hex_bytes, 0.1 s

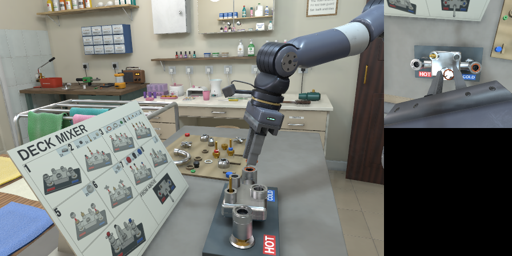R 124 257 619, -25 97 -2, -7 0 100, 26. Base. Camera 416, -1 28 96, 100 4 0

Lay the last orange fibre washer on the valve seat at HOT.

800800800800800800CD380692E7FF
